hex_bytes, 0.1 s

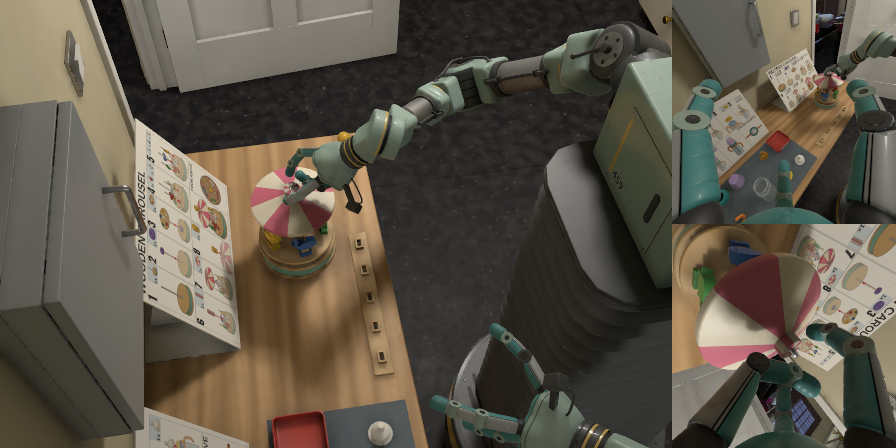R -97 1192 903, -70 72 4, -72 -70 0, 53, tips 0 29 102, 32 18 147, -32 18 147. L 162 955 390, -78 25 58, 49 -34 80, 142, tips 0 82 147, 71 -41 147, -71 -41 147. Base. Camera 1406, -2 82 57, 100 2 0

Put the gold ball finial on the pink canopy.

7FD802799800800800A928007BA8737C57DC7F78417DF7FA800800800800800800000800800800800800800800800800800800800
